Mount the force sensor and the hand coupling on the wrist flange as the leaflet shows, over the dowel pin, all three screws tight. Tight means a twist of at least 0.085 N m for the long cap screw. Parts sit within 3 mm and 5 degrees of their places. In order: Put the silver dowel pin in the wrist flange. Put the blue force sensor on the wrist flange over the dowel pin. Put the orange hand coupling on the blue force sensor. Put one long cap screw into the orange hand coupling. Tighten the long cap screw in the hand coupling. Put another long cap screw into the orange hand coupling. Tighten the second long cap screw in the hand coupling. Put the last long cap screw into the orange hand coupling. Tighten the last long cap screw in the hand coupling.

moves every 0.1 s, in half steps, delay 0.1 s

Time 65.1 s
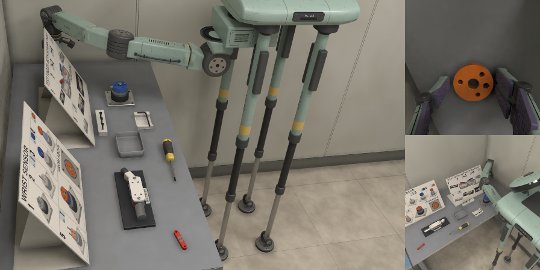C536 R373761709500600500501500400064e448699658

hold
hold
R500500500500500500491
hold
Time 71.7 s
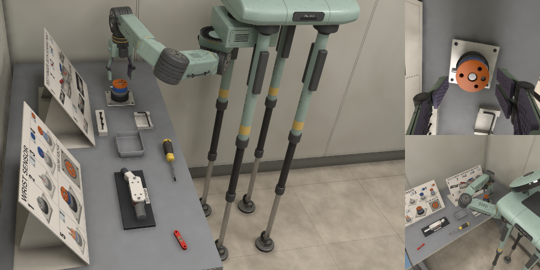C536 R447737669500600500591500541071e497681594

R482492436500494500460
R477498420500488500460
R471500401500478500460
R471500395500470500465
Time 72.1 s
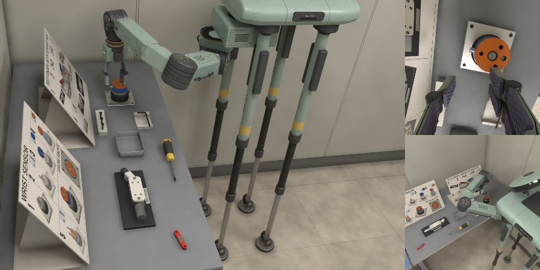C536 R443736655500600500589500546046e504683590

R469502389500466500500
R470510392500468500500
R475528407498472499500
R481544434497480501500
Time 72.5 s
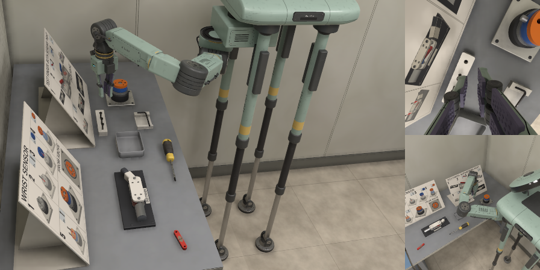C536 R437737632500600501576499565016e513686586

R488550462497488501500
R495546485
R500526500
hold
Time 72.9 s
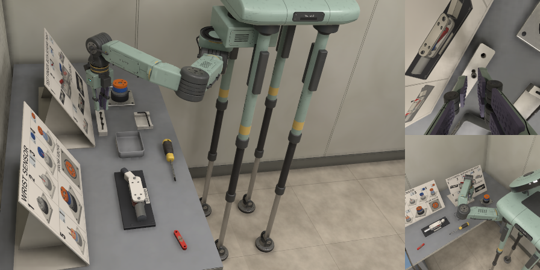C536 R435747625500600500571500571016e515690584

hold
R500500500
R500502500
R500512500
R499522502
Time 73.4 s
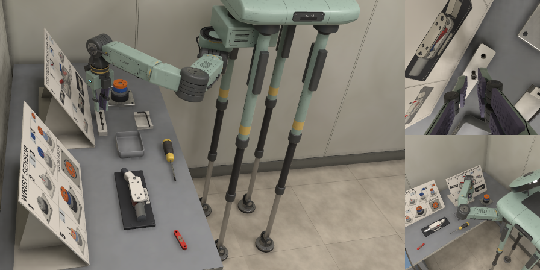C536 R435747625500600500571500571016e515691584

R499526502
R499524502
R502514501
hold
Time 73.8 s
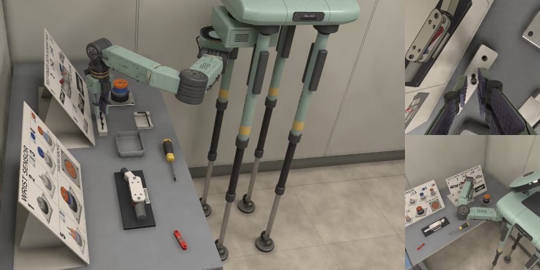C536 R435752626500600500571500571016e515693584

hold
R498500499
R498500499500500500484
hold
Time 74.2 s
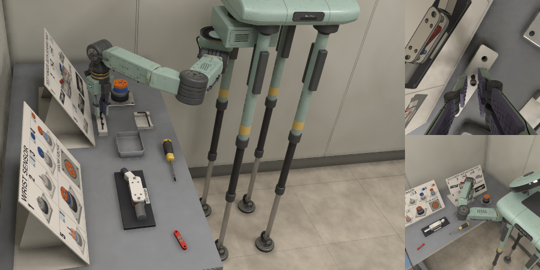C536 R435752626500600500571500571016e515693584

hold
hold
hold
hold
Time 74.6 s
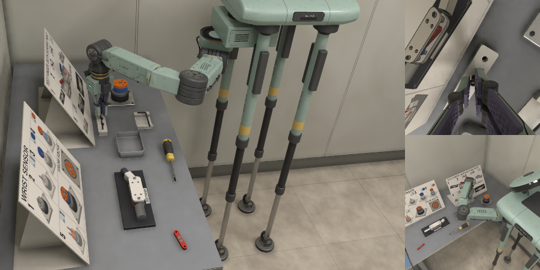C536 R435752626500600500571500571007e515693584

hold
hold
hold
hold
R500482500
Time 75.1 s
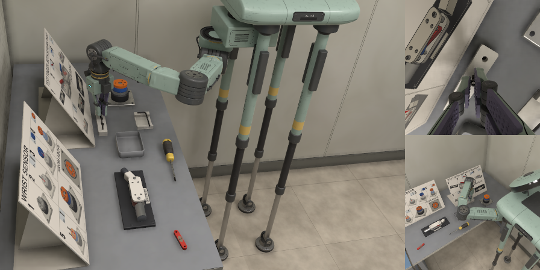C536 R435752626500600500571500571005e515693584

R500462500500498500500
R502440501500484500500
R501426504500466500500
R504420514501438498500
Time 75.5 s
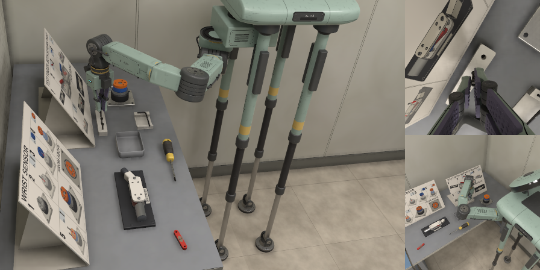C536 R435746626499600500568500573005e515690584

R507424528501414498500
R513440543500398500500e499442521
R515460554500396500500e491470514
R517478559500396500500e488482511
